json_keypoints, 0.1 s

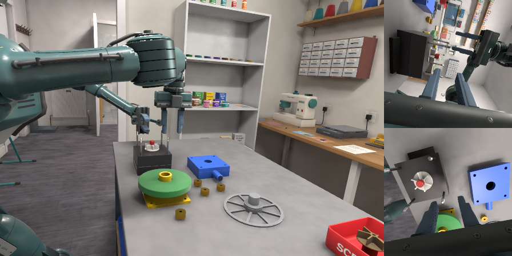R 509 -38 145, -1 -1 -100, 99 -15 0, 39. L 479 127 125, -15 -99 1, 1 0 100, 30. Base. Camera 203 -714 323, 48 85 -22, 88 -48 6
{"right": {"points": [509.9, -37.6, 264.6, 480.3, -33.8, 144.7, 538.2, -42.6, 144.4]}, "left": {"points": [496.7, 245.2, 123.9, 479.5, 126.6, 149.6, 478.8, 126.4, 99.9]}, "base": [0.0, 0.0, 0.000]}

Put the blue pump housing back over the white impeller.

{"right": {"points": [547.8, -75.7, 252.6, 518.4, -72.1, 132.7, 576.3, -80.9, 132.5]}, "left": {"points": [496.7, 245.3, 123.7, 479.5, 126.7, 149.6, 478.8, 126.4, 99.9]}, "base": [-0.1, -0.1, 0.000]}
